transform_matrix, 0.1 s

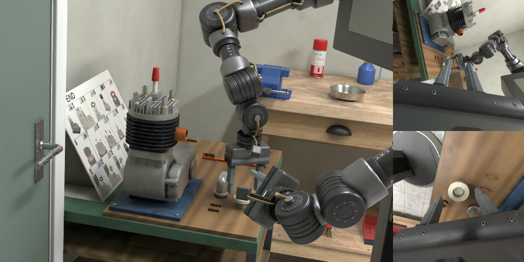R 388 -104 870, 0 0 -100, 100 2 0, 68. L 536 225 1031, 1 -100 -9, -53 -8 84, 30. Base. Camera 1110 1360 1542, -35 -89 -31, -94 34 8
right matrix: -0.020 1.000 -0.002 0.388 1.000 0.020 0.002 -0.104 0.002 -0.002 -1.000 0.870; gripper: 0.068
left matrix: 0.848 -0.530 0.010 0.536 -0.039 -0.080 -0.996 0.225 0.529 0.844 -0.089 1.031; gripper: 0.030
base: 0.000 0.000 0.000

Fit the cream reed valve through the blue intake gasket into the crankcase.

right matrix: -0.020 1.000 0.000 0.388 1.000 0.020 0.004 -0.105 0.004 0.000 -1.000 0.851
left matrix: 0.848 -0.530 0.010 0.537 -0.039 -0.080 -0.996 0.225 0.529 0.844 -0.089 1.031
